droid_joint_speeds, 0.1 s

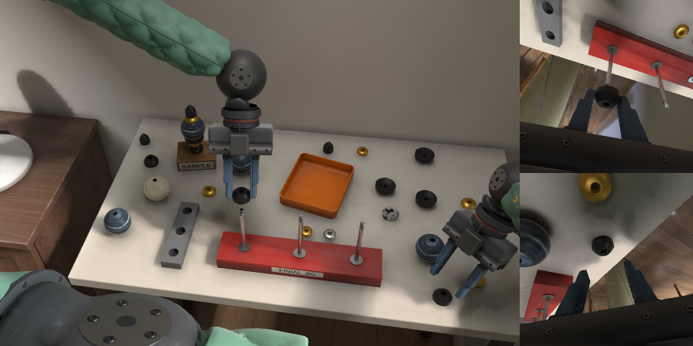R joints 63 83 -82 103 -72 88 -125, 547 -584 61, -39 32 -87, -63 -78 0, 49. L joints 106 8 -117 102 135 -61 85, 559 -192 176, -48 -11 -87, 23 -97 0, 33. Torso joints 717. Base. Camera -78 -430 913, 67 21 -71, 28 -96 -2

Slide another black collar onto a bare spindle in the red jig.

[0.00, 0.00, 0.00, 0.00, 0.00, 0.00, 0.00, 0.55, -0.01, -0.03, -0.01, 0.09, -0.04, 0.09, 0.09, 0.79, 0.000, 0.000, 0.000, 0.00]
